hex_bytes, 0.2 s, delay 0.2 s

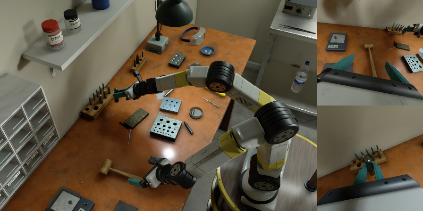R -211 1223 1228, -75 56 35, 51 14 85, 24. L -65 1151 715, -57 67 48, 64 0 77, 110. Camera 1338, 0 73 68, 100 0 0

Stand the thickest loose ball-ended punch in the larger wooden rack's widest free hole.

8077F88057D88317A6FEF7FD7FB800800800800005
